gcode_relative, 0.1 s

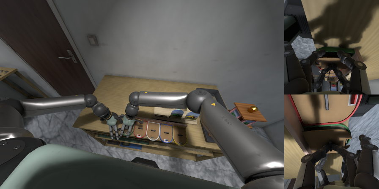R 381 181 56, -5 24 -97, -100 -5 4, 0, tips 0 -12 144, 23 78 145, 0 5 146, -23 80 145. L 376 236 34, 3 -37 -93, 100 4 1, 31, tips 0 25 145, 23 -102 130, 0 -24 147, -23 -103 129. Base. Head 11 50. Camera 129 18 744, 63 12 -77, 19 -98 0

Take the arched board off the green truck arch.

T1 G91 G1 X-3.5 Y-3.3 Z4.3 A0.0 B0.0 C0.0 S0.0
T2 G91 G1 X-0.4 Y-0.1 Z5.9 A0.0 B0.0 C0.0 S27.6
